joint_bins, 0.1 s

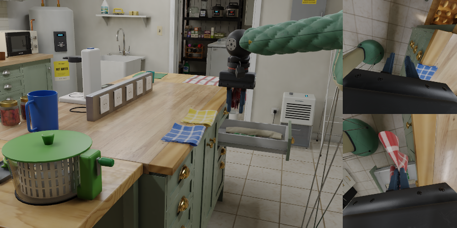R joints 61 52 -71 123 73 -96 -25, 627 -199 1067, 0 0 -100, 100 3 0, 4. L joints 74 96 -85 125 85 -80 -60, 509 575 1110, 0 0 -100, 100 0 0, 28. Torso joints 855. Base. Camera 348 1647 1400, 32 -90 -28, -94 -34 2

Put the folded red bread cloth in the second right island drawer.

128 128 128 128 128 128 128 0 128 128 128 128 128 128 128 66 128 128 128 128
